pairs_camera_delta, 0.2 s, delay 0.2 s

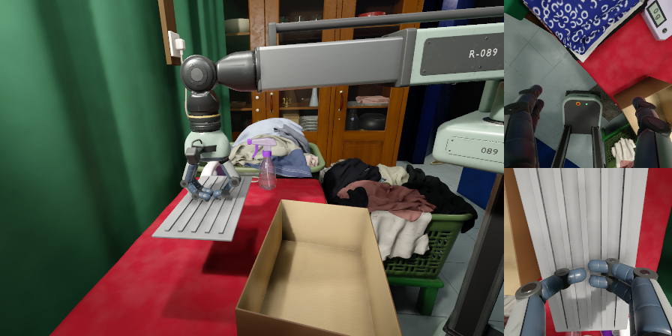R -83 64 522, 3 94 34, -99 -1 13, 2, tips 0 -11 130, 12 8 131, -12 8 131. L 140 95 31, 3 94 34, -62 -24 75, 126, tips 0 75 145, 12 -74 147, -12 -74 147. Camera 386, -4 -94 -34

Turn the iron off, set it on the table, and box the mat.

R: position x=+21 y=+3 z=-12 rotation rx=+0.0 ry=+1.0 rz=+0.3 grip=-2 thumb thumb_x=+0 thumb_y=+7 thumb_z=-4 index index_x=+0 index_y=-5 index_z=-3 middle middle_x=+0 middle_y=-5 middle_z=-3 | L: position x=+0 y=+0 z=+0
